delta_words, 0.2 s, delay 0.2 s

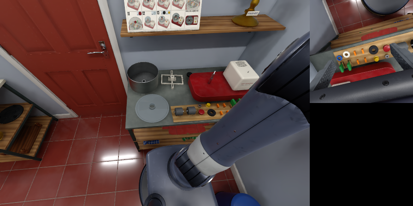R 468 434 304, 0 100 0, -99 0 -11, 110. Base. Camera 773, 0 82 57, 100 0 0

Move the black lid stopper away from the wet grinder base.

R right 2 down 1 away 1 B518414500
